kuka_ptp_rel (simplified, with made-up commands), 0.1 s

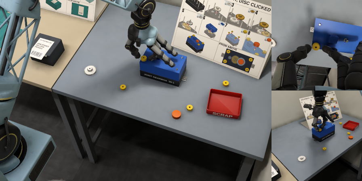R joints 11 35 -13 102 11 43 54, 680 -240 125, 0 0 -100, 11 -99 0, 33, tips 0 -29 176, 30 122 159, 0 27 178, -30 125 157. Torso joints 484. Base. Camera -259 -683 1291, 52 28 -80, 39 -92 -6

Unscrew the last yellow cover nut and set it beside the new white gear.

PTP_REL {A1 -1.92, A2 0.50, A3 -2.60, A4 0.02, A5 2.32, A6 0.22, A7 8.73}
GRIP(32.5)
